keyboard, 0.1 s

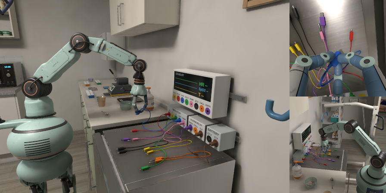R -40 329 989, -6 100 -7, 40 9 91, 12, tips 0 -16 146, 7 4 142, -15 9 146. Base. Camera 483, 0 24 97, 100 0 0

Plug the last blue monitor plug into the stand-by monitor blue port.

> d12 r6 i2 e7 l3 x12 thumb 0 2 -1 index -2 -1 -1 middle 1 -1 -1
